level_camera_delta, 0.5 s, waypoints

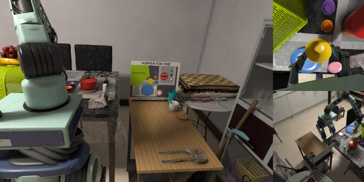R -509 375 963, 1 100 -2, 92 0 40, 97. Base. Camera 1248, 2 41 91, 100 -6 0

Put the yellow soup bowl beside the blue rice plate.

R451552525501493501487 B500500500
